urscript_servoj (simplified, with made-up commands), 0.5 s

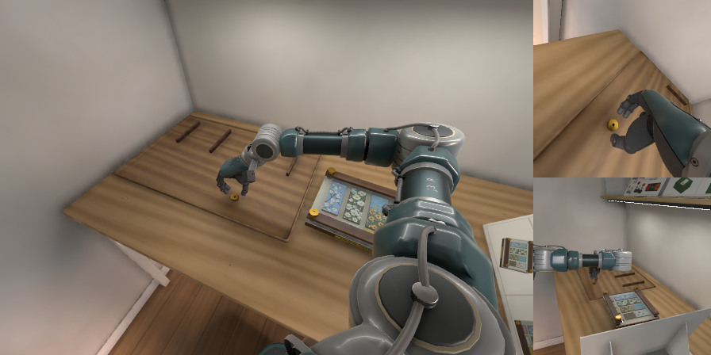R joints 71 72 -84 109 81 -44 0, 517 -239 49, 0 0 -100, 80 60 0, 39, tips 15 20 124, 24 74 125, 7 74 125, -10 40 66, -21 39 60. Torso joints 635. Base. Head -38 46. Camera 116 -54 557, 55 -42 -72, -61 -79 0
servoj([1.2447, 1.2638, -1.4580, 1.8969, 1.4186, -0.7709, -0.0087])
rq_move(151)
set_thumb([0.015, 0.020, 0.124])
set_index([0.024, 0.074, 0.125])
set_middle([0.007, 0.074, 0.125])
set_ring([-0.010, 0.040, 0.066])
set_little([-0.021, 0.039, 0.060])
set_torso([0.635])
set_base([0.000, 0.000, 0.0000])
set_head([-0.6621, 0.8045])

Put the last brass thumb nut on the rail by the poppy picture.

servoj([1.1993, 1.2422, -1.4735, 1.8701, 1.3854, -0.7205, -0.0052])
rq_move(161)
set_thumb([0.015, 0.023, 0.124])
set_index([0.024, 0.072, 0.125])
set_middle([0.007, 0.071, 0.125])
set_ring([-0.010, 0.040, 0.065])
set_base([0.000, 0.000, 0.0001])
